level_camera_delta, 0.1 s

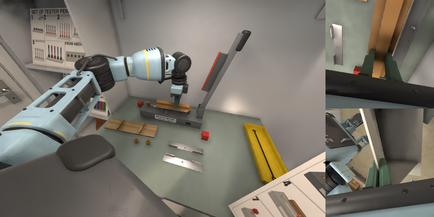R 399 207 -72, -47 87 -17, 82 50 28, 3. L 74 343 460, 2 100 -1, 29 0 96, 21. Base. Head 37 39. Camera 487, 0 63 78, 100 0 0

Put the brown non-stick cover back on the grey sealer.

R500498500500500500498 L483510537501499500479 B500500500 E500500
